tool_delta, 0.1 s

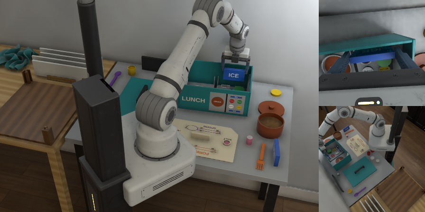R 343 1055 1621, 3 99 14, 96 0 -27, 100. Base. Camera 1177, -1 62 79, 100 1 0

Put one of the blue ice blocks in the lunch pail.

R495500531500500500489
